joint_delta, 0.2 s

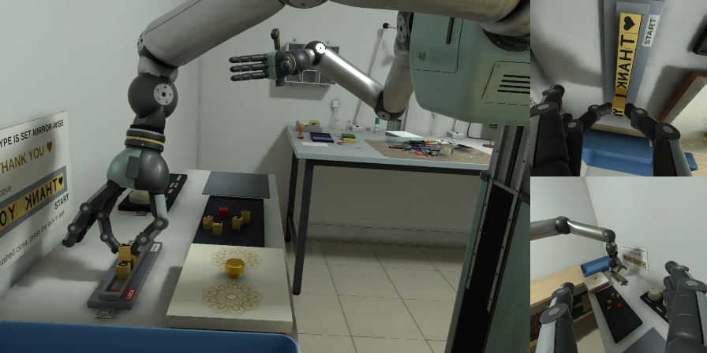R joints -15 48 40 120 -64 36 151, 454 -292 1124, 47 88 -7, 87 -47 -12, 126, tips 0 -75 145, 23 74 147, 0 74 147, -23 74 147. L joints 94 11 -121 63 -77 0 143, 650 214 860, 10 34 -94, -99 1 -10, 13, tips 0 16 145, 23 -82 143, 0 -15 146, -23 -77 145. Torso joints 737. Base. Camera 474 819 1152, -5 -96 -27, -100 3 7

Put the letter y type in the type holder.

L490498498494506495500487t500492497i500500500m500513495r500499500 B500500500
